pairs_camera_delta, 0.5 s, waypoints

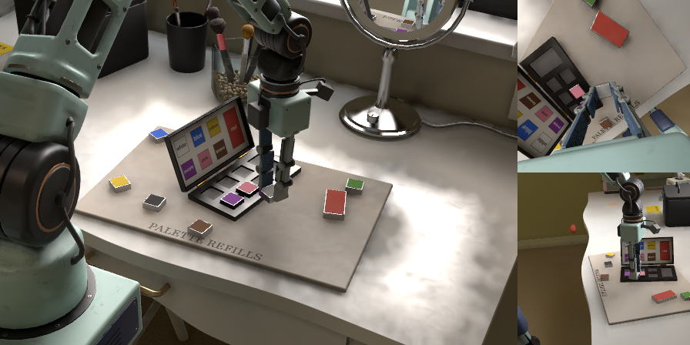R 26 18 1299, -4 83 56, 60 47 -65, 30. Base. Camera 812, 5 -83 -55

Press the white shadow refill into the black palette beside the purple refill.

position x=-88 y=-18 z=+35 rotation rx=+0.2 ry=-10.4 rz=-6.7 grip=-10
